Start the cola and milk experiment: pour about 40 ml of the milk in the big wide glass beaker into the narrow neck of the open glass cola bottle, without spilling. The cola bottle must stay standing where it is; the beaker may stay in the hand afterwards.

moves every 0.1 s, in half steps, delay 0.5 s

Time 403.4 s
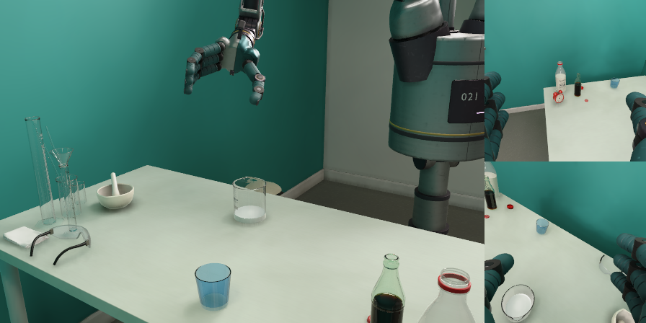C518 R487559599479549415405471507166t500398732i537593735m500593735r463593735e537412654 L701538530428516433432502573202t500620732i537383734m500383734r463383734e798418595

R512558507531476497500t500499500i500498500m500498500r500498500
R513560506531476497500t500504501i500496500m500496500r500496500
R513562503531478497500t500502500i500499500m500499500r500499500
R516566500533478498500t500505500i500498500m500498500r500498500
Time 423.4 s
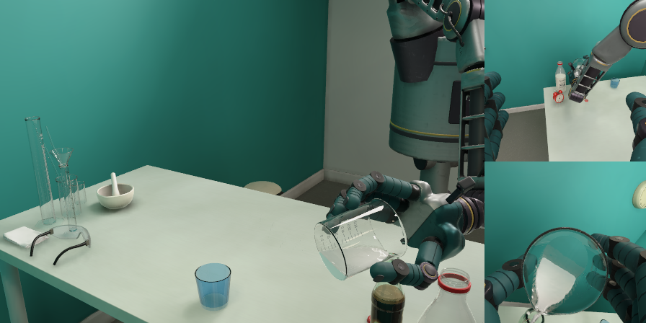C518 R553593430416489446460446574095t500437732i537550734m500561734r463552734e638510539 L701538529428516433432502573202t500620732i537383734m500383734r463383734e797418595

R499498502505500488500
R497500500506502484500
R494502501507502482500
R494502501507500479500
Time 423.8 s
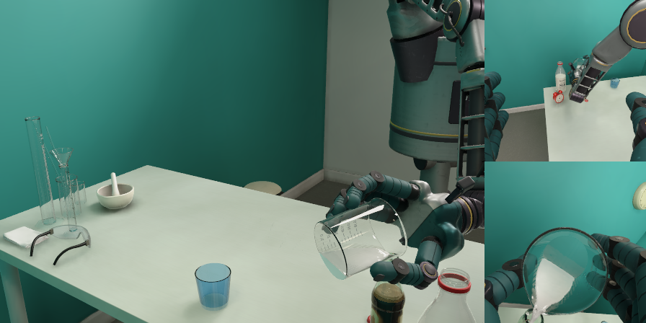C518 R553593430417489446459446573095t500437732i537550734m500561734r463552734e638509539 L701538529428516433432502573202t500620732i537383734m500383734r463383734e798418595

R492500501508500478500
R492498501509502476500e487444494
R492494501510502475500
R493492499509500476500
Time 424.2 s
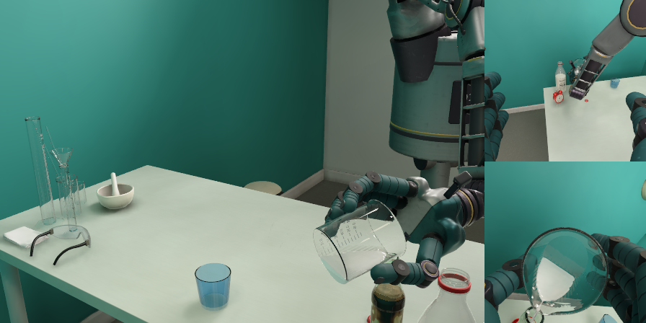C518 R553595429416500446454447571095t500437732i537550734m500561734r463552734e637500537 L701538529428516433432502573202t500620732i537383734m500383734r463383734e798418595

R491490498509500476500
R488490498509502479500
R486488499508502481500
R486490499507500482500
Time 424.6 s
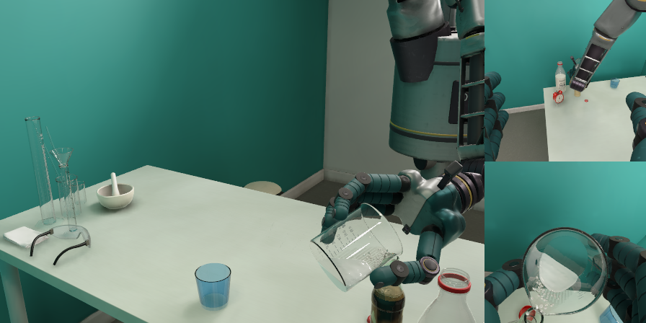C518 R551596429417517446445451568095t500437732i537550734m500561734r463552734e634487536 L701538529428516433432502573202t500620732i537383734m500383734r463383734e798418595

R490492500504500485500
R494492501503500490500
hold
hold
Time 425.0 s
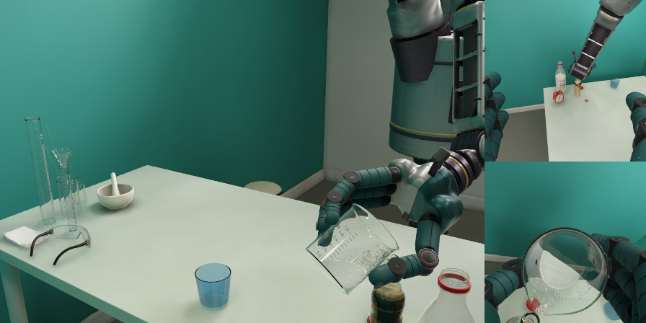C518 R548596428421533448439456566095t500437732i537550734m500561734r463552734e628475536 L701538529428516433432502573202t500620732i537383734m500383734r463383734e798418595

hold
hold
hold
hold
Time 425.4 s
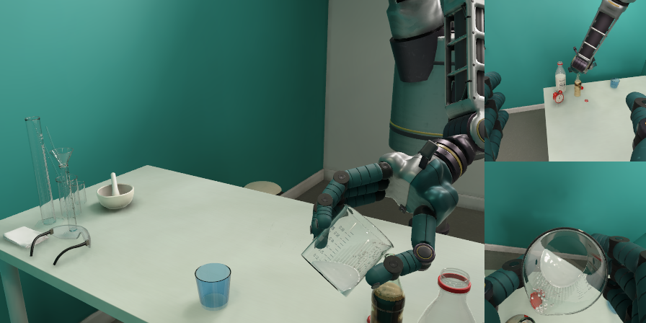C518 R547596427424540449435459564095t500437732i537550734m500561734r463552734e623470537 L701538529428516433432502573202t500620732i537383734m500383734r463383734e798418595

hold
hold
hold
hold
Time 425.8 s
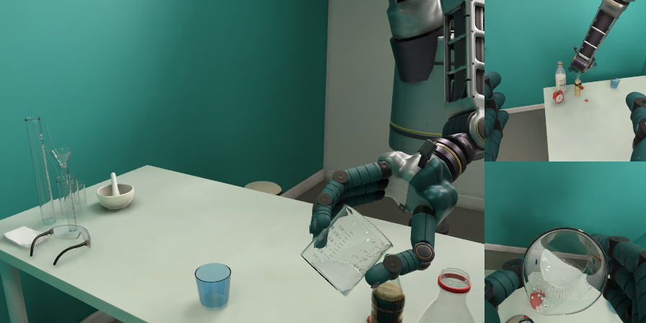C518 R547596427424540449435459564095t500437732i537550734m500561734r463552734e623470537 L701538529428516433432502573202t500620732i537383734m500383734r463383734e798418595

R499494504503498497500
R498492506504498493500
R494490508505500488500
R491490511507504482500
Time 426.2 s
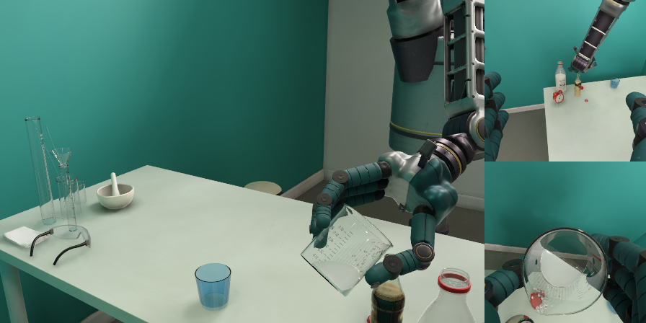C518 R547596427424540449435459564095t500437732i537550734m500561734r463552734e623470537 L701538529428516433432502573202t500620732i537383734m500383734r463383734e798418595

R486490514509506476500
R483488514510506472500
R482492516510508469500
R482492516510510469500
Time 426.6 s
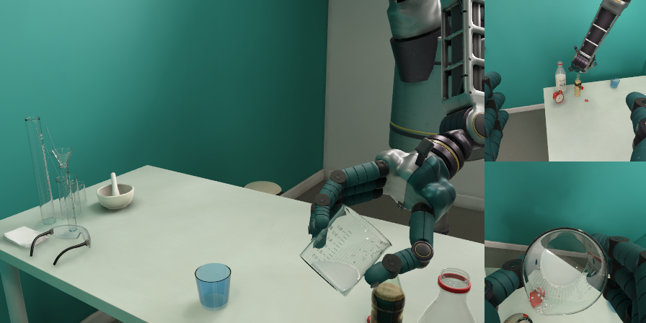C518 R546596428426545450433461563095t500437732i537550734m500561734r463552734e621466537 L701538529428516433432502573202t500620732i537383734m500383734r463383734e798418595

R482494516510512469500
R482496516507512469500
R480498515507512469500
R479500516507512469500
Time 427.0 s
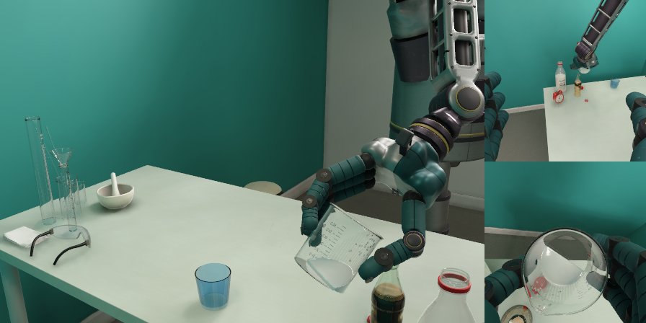C518 R543596431434561457430469564095t500437732i537550734m500561734r463552734e611457541 L701538529428516433432502573202t500620732i537383734m500383734r463383734e798418595

R479502516505510468500
R479504516505508468500
R480504515503506471500
R483504514502504473500
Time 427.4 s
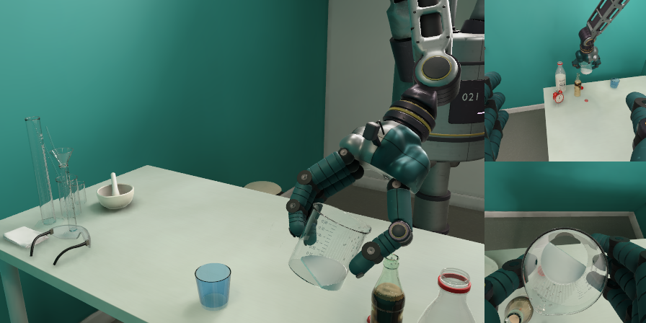C518 R539597434445577467430480569095t500437732i537550734m500561734r463552734e596454545 L701538529428516433432502573202t500620732i537383734m500383734r463383734e798418595

R487504513502502478500
R488502511501502483500
R494500508499500489500
R494498508498500493500
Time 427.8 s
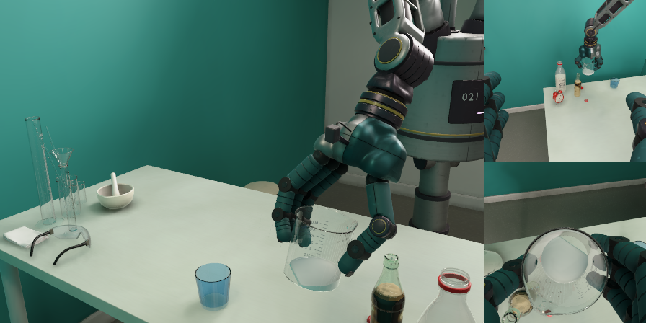C518 R535599436461588474432491573095t500437732i537550734m500561734r463552734e581458551 L701538529428516433432502573202t500620732i537383734m500383734r463383734e798418595

R501496506
hold
R503494503500500500500
hold
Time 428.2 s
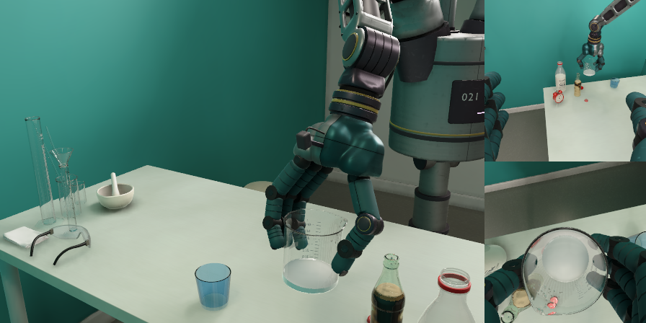C518 R532601438472593476433498574095t500437732i537550734m500561734r463552734e572463555 L701538529428516433432502573202t500620732i537383734m500383734r463383734e798418595

hold
R502492504
hold
hold
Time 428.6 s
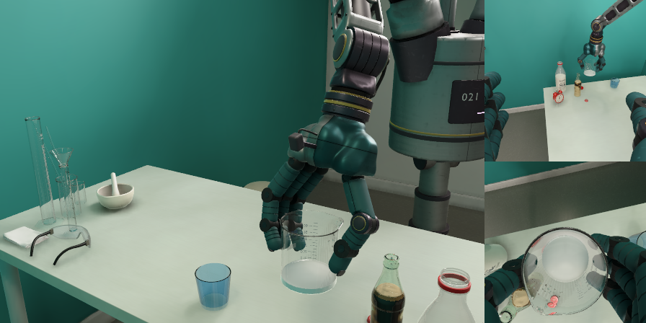C518 R532601438474593476433500574095t500437732i537550734m500561734r463552734e570463556 L701538529428516433432502573202t500620732i537383734m500383734r463383734e798418595

hold
hold
hold
hold
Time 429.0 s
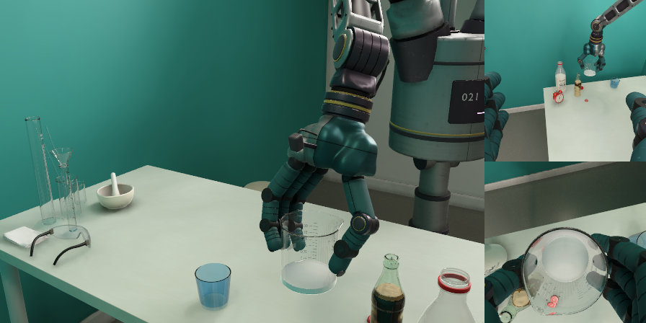C518 R532601438474593476433500574095t500437732i537550734m500561734r463552734e570463556 L701538529428516433432502573202t500620732i537383734m500383734r463383734e798418595

hold
hold
hold
hold
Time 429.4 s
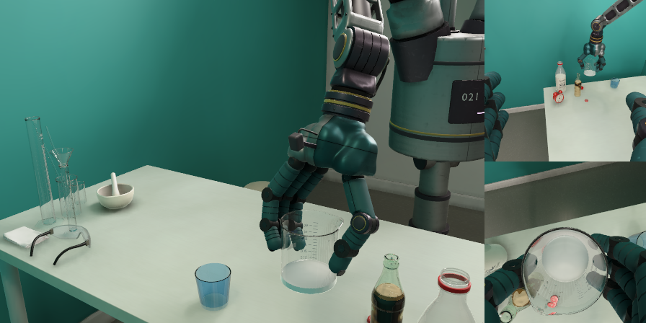C518 R532601438474593476433500574095t500437732i537550734m500561734r463552734e570463556 L701538529428516433432502573202t500620732i537383734m500383734r463383734e798418595

hold
hold
hold
hold
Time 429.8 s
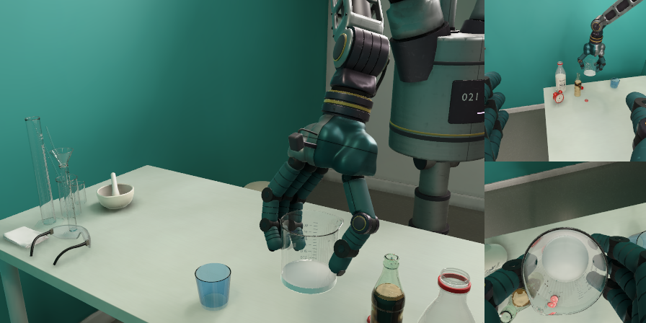C518 R532601438474593476433500574095t500437732i537550734m500561734r463552734e571463556 L701538529428516433432502573202t500620732i537383734m500383734r463383734e798418595

hold
